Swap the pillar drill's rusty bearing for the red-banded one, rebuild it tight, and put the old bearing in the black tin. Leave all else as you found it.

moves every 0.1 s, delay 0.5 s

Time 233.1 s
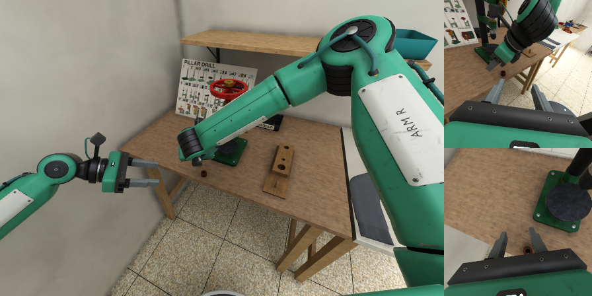C542 R478622367495582557600500510048e557522330 L452602333587542524527500404060e348604249 E495542

R506499490
hold
R501500499
hold
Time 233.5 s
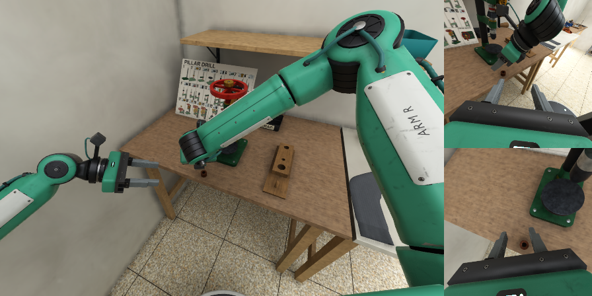C542 R481621363495582557600500510048e559521329 L452602333587542524527500404060e349604249 E495542

hold
hold
hold
R501506499
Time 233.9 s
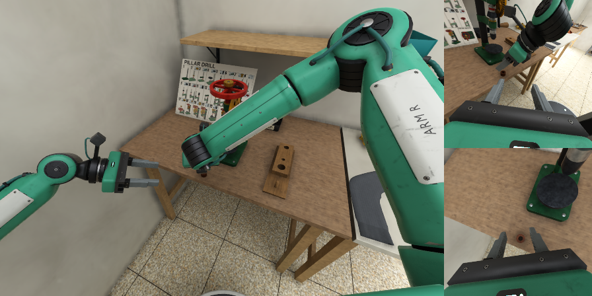C542 R482621359494582557600500510051e561520329 L452602333587542524527500404060e348604250 E495542

R502513498e493508503
R502518498
R501518499
R501517499
R502513500
R502507499
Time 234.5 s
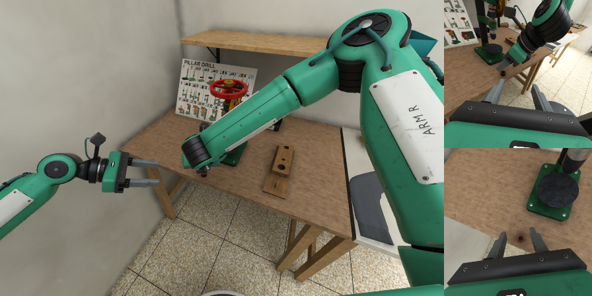C542 R482622359494582557600500510051e560521329 L452602333587542524527500404060e348604250 E495542

hold
hold
R501499500501500500460
R501499500501500500460
